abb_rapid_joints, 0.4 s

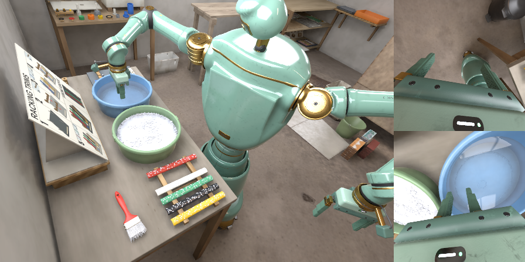R joints 80 101 -75 125 -121 99 14, 335 -464 906, 0 0 -100, -35 -94 0, 32. L joints 42 120 -47 130 124 -76 59, 300 470 936, 1 0 -100, 34 -94 0, 110. Torso joints 255. Base. Camera 823 216 1520, -63 -33 -70, -59 79 15
T_ROB_R: MoveAbsJ [79.9,101.2,-75.3,124.6,-120.8,99.3,14.2], vmax, fine, tool0;
T_ROB_R: g_MoveTo 31.9;
T_ROB_L: MoveAbsJ [41.6,119.9,-46.7,129.6,124.1,-75.7,58.6], vmax, fine, tool0;
T_ROB_L: g_MoveTo 110.0;
Set_torso [254.9];
Set_base [0.0,0.0,0.0];

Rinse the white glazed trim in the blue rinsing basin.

T_ROB_R: MoveAbsJ [79.6,84.8,-71.1,128.1,-127.5,107.9,29.1], vmax, fine, tool0;
T_ROB_L: MoveAbsJ [41.6,119.9,-46.8,129.6,124.2,-75.6,58.6], vmax, fine, tool0;
